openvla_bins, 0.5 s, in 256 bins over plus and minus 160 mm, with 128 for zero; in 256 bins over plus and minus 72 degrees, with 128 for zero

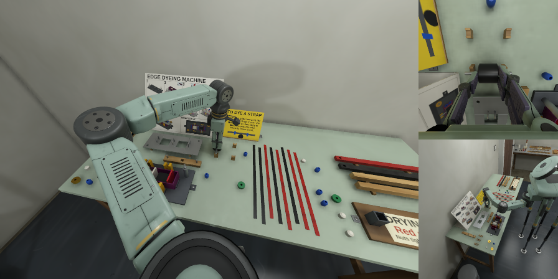R 40 9 687, 0 72 70, -20 68 -70, 39. Base. Camera 552, 0 -72 -70

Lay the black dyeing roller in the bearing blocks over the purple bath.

81 120 68 128 128 128 0 128 128 128
